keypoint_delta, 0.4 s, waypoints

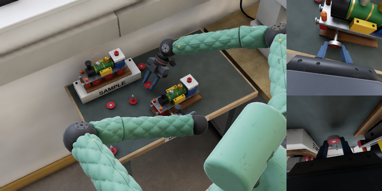R -34 1498 1151, -48 77 -43, 69 3 -72, 40. L 90 1513 957, -37 71 60, 85 0 53, 40. Base. Camera 1552, -3 81 59, 100 4 0

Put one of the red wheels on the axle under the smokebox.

R500500500498478464502522538 L500500500492500496509500506
